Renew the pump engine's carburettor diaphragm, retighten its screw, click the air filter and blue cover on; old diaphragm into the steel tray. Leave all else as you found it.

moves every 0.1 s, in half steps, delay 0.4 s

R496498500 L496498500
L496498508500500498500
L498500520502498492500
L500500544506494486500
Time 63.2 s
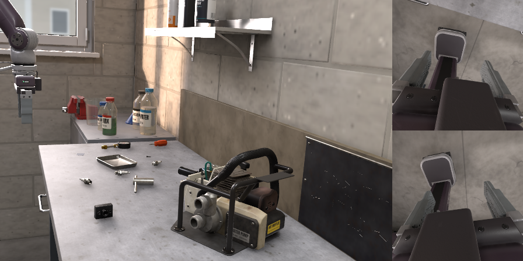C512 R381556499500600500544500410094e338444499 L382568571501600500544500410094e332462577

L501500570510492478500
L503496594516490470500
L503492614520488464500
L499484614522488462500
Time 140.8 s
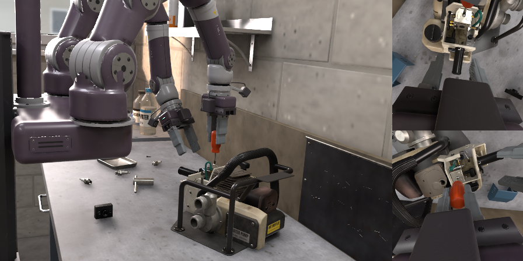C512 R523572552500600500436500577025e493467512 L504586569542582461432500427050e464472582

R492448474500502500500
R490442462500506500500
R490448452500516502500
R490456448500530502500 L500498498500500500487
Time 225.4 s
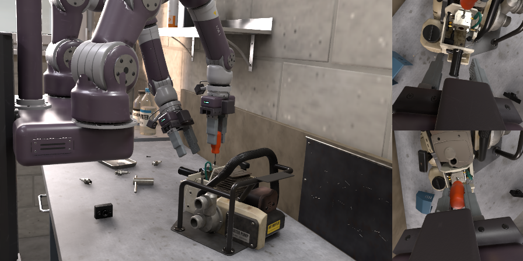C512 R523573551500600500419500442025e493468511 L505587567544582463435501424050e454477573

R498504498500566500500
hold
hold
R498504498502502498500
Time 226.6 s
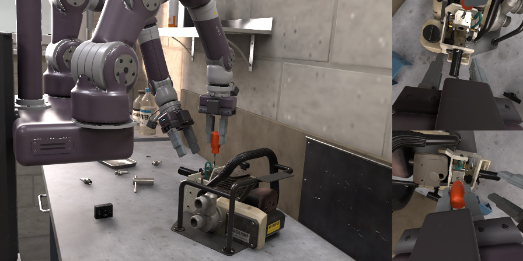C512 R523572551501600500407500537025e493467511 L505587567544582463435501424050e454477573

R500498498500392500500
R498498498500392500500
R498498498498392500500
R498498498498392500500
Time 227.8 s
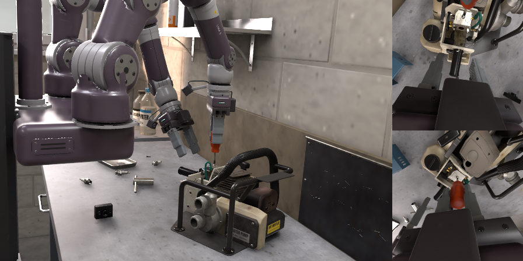C512 R523572551500600500534501406025e493467511 L505587567544582463435501424050e454477573

R498500498500392500500
R500500498500390500500
R500498498500390498500
R498498498500392498500
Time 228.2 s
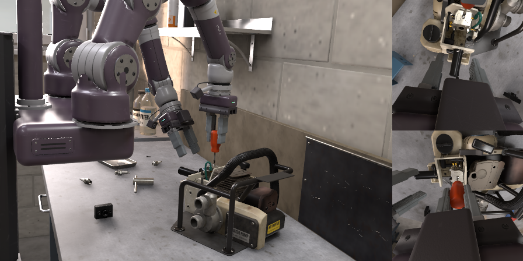C512 R523572551500600500592500461025e493467511 L505587567544582463435501424050e454477573

R498498498500392500500
R498498496500392500500
R498498496500390500500
R498498498500390500500
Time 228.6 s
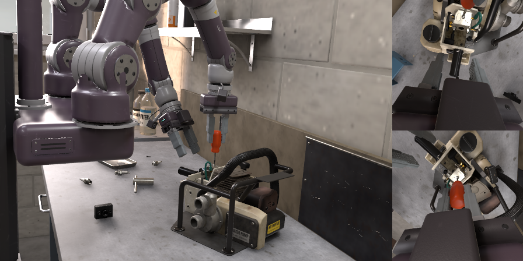C512 R523572551500600500591500542025e493467511 L505587567544582463435501424050e454477573

R500498500500392500500
R500498498500392500500
R498498498500392500500
R498498498500400500500
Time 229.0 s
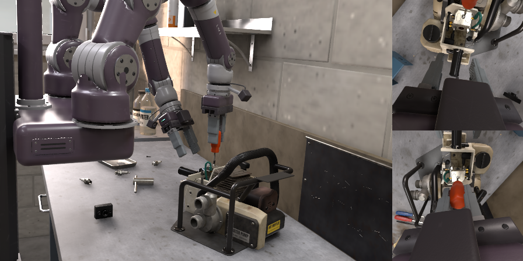C512 R523572551500600500530500595025e493467511 L505587567544582463435501424050e454477573

R498504498500438500500
R498508496502486500500
R498506496502542500500
R498504498500586500500
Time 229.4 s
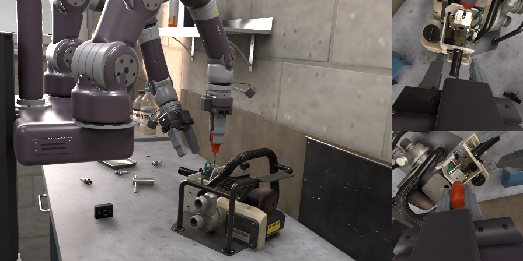C512 R523572551500600499451500587025e493467511 L505587567544582463435501424050e454477573

R500504498500606500500
R500504498500610500500
R500504496500612500500
R498504496500610500500
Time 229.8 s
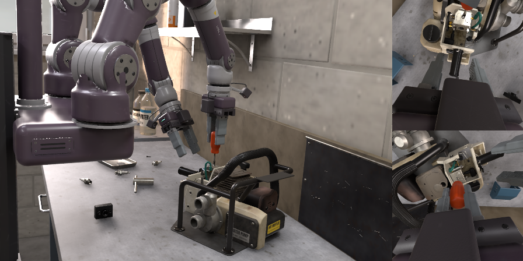C512 R523573551500600500456500590025e493468511 L505587567544582463435501424050e454477573

R498504496500610500500
R498504496500612500500
R498504496500612500500
R498504496500610502500
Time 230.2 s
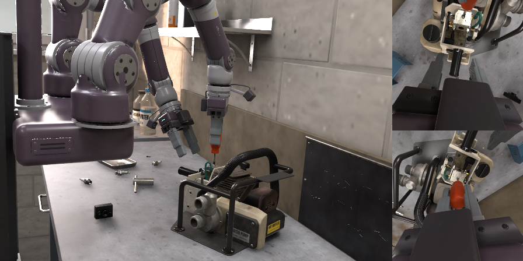C512 R523573552500600500535500594025e493468511 L505587567544582463435501424050e454477573

R498504496500610502500
R498504496500612502500
R498504496498612502500
R498504496500610502500
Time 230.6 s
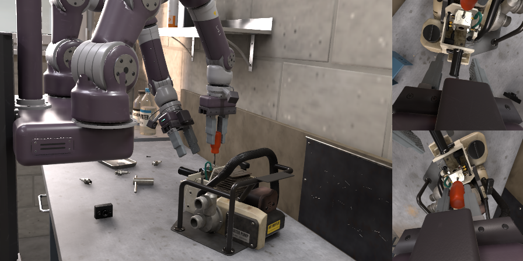C512 R523573552500600501593499537025e493468511 L505587567544582463435501424050e454477573

R498504496500610500500
R498504496500612500500
R498504496500610502500
R498504496500610502500
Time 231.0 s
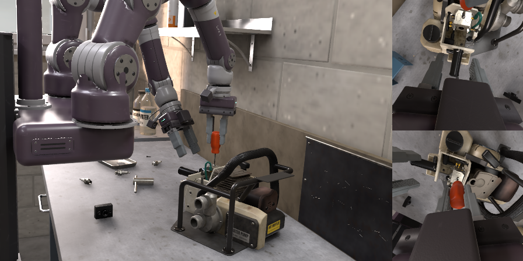C512 R523573552500600500590500457025e493468511 L505587567544582463435501424050e454477573

R496504496500612500500
R496504496500612500500
R498504496502610502500
R498504498502610502500
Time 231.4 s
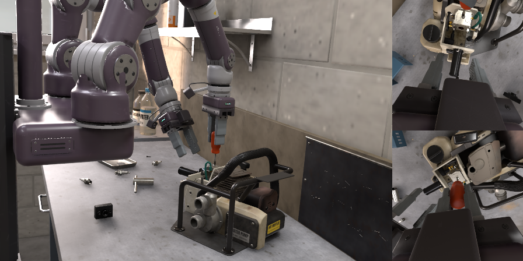C512 R523573552500600500530500405025e493468511 L505587567544582463435501424050e454477573

R496504498500610500500
R496504498500612500500
R498504498500612500500
R498504498502612502500
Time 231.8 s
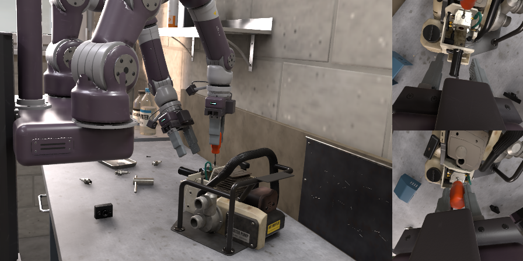C512 R523573551500600501449501414025e493468511 L505587567544582463435501424050e454477573

R498504498502610500500
R498504498500602500500
R498504498500566500500
hold
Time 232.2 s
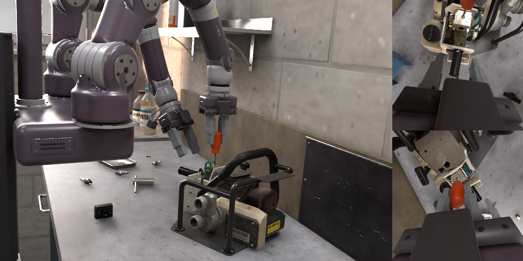C512 R523573551500600500402500479025e493468511 L505587567544582463435501424050e454477573

hold
R498504498500502500500
hold
hold
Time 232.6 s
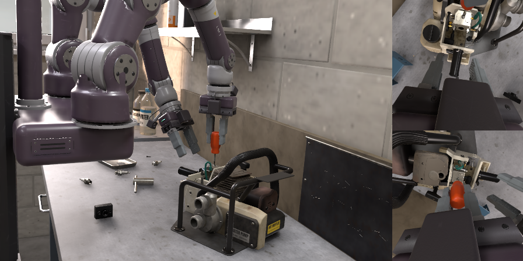C512 R523573551500600500407500537025e493468511 L505587567544582463435501424050e454477573

R498498498
R498494498500494500500
R498492498500456500500
R498494498500414500500
R498498498500396500500
R498498498500392500500
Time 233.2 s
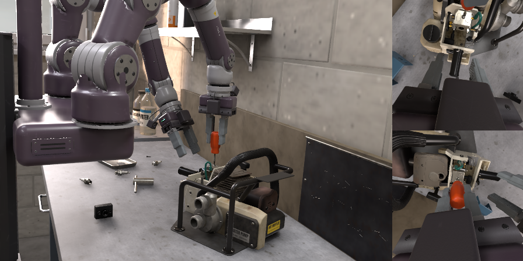C512 R523572551500600500407500536025e493468511 L505587567544582463435501424050e454477573

R500498498500390500500
R500498498500390500500
R498498498500392502500
R498498496500392502500
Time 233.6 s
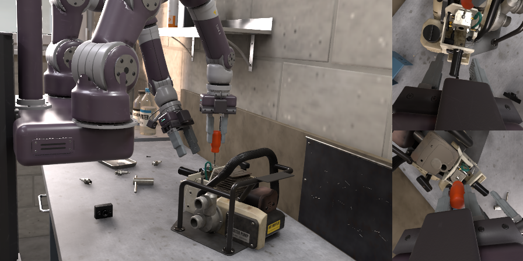C512 R523572551500600500406500465025e492467511 L505587567544582463435501424050e454477573

R498498496500392500500
R498498498500392500500
R498498498500392500500
R500498498500392500500
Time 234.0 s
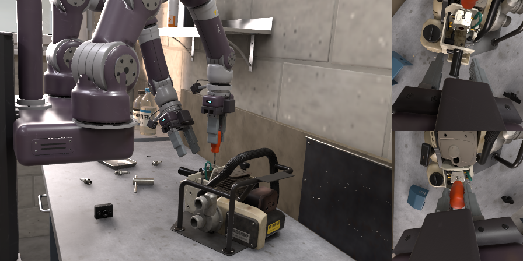C512 R523572551500600500463500407025e493467511 L505587567544582463435501424050e454477573

R500500498500392500500
R498498498500392500500
R498498498500392500500
R498498498500392498500
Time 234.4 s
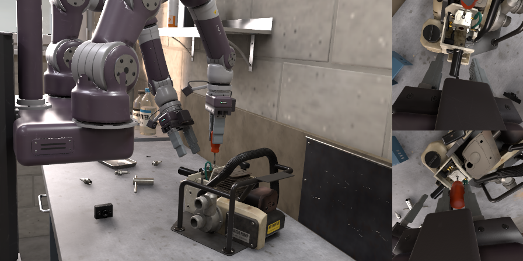C512 R523572551500600500544501410025e493467511 L505587567544582463435501424050e454477573

R498498498500392498500
R498498496498390500500
R500498498498392500500
R500500498500392500500
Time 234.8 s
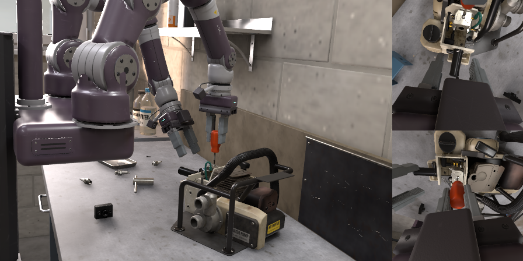C512 R523572552500600500596500471025e493467511 L505587567544582463435501424050e454477573

R498500498500392500500
R498498498500392500500
R498496498500392500500
R498498498500392500500
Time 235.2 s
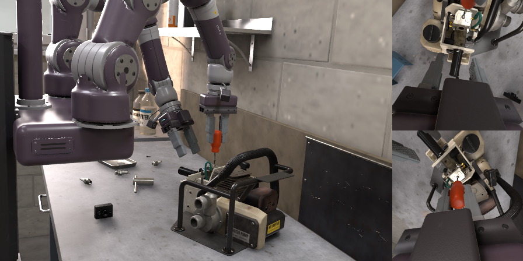C512 R523572551500600499586501551025e493468511 L505587567544582463435501424050e454477573

R498498498500392500500
R500498498500392500500
R500498498502392500500
R498500496502398500500
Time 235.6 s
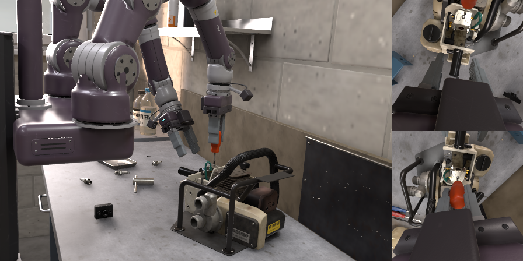C512 R523572551500600499521501598025e493467511 L505587567544582463435501424050e454477573

R498504496500436500500
R498508498500486500500
R498506498500542500500
R498504498500588500500
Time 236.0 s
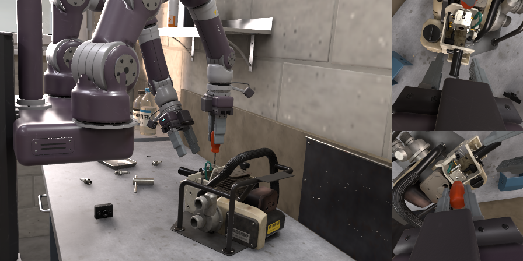C512 R523572551500600500444500583025e493467511 L505587567544582463435501424050e454477573

R500504498500608500500
R500504498500610500500
R500504498502610500500
R500504498502612500500
